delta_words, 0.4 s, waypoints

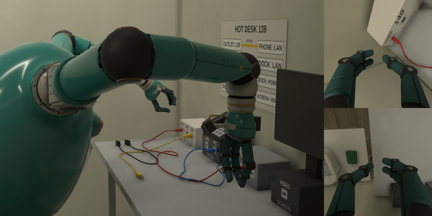R 166 317 985, -1 100 0, -30 0 95, 19, tips 0 -18 145, 12 17 147, -12 17 147. L 32 324 1984, 60 67 44, -48 74 -47, 19, tips 0 18 146, 12 -18 147, -12 -18 147. Base. Camera 471, 0 17 99, 100 0 0

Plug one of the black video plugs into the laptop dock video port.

R open 1t500500500i500500500m500500500 L left 79 down 43 away 34 tipnear 6 ccw 12 tipleft 25 open 1t500500500i500500499m500500500 B500500500
